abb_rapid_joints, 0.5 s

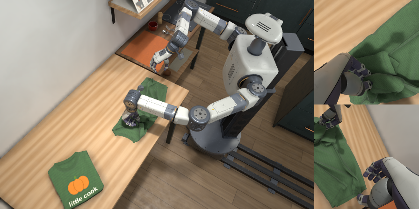R joints 105 23 -89 102 -106 81 -112, 542 8 977, -6 -2 -100, 97 23 -6, 42, tips 15 18 125, 21 76 126, 4 76 125, -12 76 122, -27 78 109. L joints 90 31 -88 51 89 -86 -1, 661 287 848, -49 19 -85, -80 30 53, 0, tips 15 -39 125, 22 -53 126, 4 -52 126, -13 -47 122, -28 -49 109. Torso joints 564. Base. Camera 610 894 1917, -5 -56 -83, -100 -1 7
T_ROB_R: MoveAbsJ [105.2,22.8,-88.7,102.0,-105.8,80.9,-112.1], vmax, fine, tool0;
T_ROB_R: g_MoveTo 42.3;
T_ROB_R: Set_thumb [14.7,18.5,124.7];
T_ROB_R: Set_index [21.2,75.8,125.6];
T_ROB_R: Set_middle [4.2,75.8,125.1];
T_ROB_R: Set_ring [-12.3,76.3,121.8];
T_ROB_R: Set_little [-27.5,78.4,108.8];
T_ROB_L: MoveAbsJ [89.7,31.2,-88.3,50.9,88.8,-85.8,-1.0], vmax, fine, tool0;
T_ROB_L: g_MoveTo 0.0;
T_ROB_L: Set_thumb [15.1,-39.1,124.9];
T_ROB_L: Set_index [22.4,-52.7,126.2];
T_ROB_L: Set_middle [4.1,-52.1,125.6];
T_ROB_L: Set_ring [-12.8,-47.1,121.8];
T_ROB_L: Set_little [-27.7,-49.1,109.4];
Set_torso [564.1];
Set_base [0.0,0.0,0.0];

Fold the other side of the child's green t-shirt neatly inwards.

T_ROB_R: MoveAbsJ [100.6,25.3,-91.7,109.7,-112.9,76.3,-109.1], vmax, fine, tool0;
T_ROB_R: g_MoveTo 44.0;
T_ROB_R: Set_thumb [14.8,17.4,124.7];
T_ROB_R: Set_index [21.2,76.5,125.6];
T_ROB_R: Set_middle [4.3,76.6,125.1];
T_ROB_R: Set_ring [-12.3,77.0,121.8];
T_ROB_R: Set_little [-27.4,79.1,108.8];
T_ROB_L: MoveAbsJ [89.7,31.2,-88.3,50.9,88.8,-85.9,-1.1], vmax, fine, tool0;
T_ROB_L: Set_thumb [19.0,-71.0,109.5];
T_ROB_L: Set_index [19.3,-34.7,118.1];
T_ROB_L: Set_middle [4.2,-42.9,120.7];
T_ROB_L: Set_ring [-12.8,-47.8,121.7];
T_ROB_L: Set_little [-27.6,-49.8,109.4];
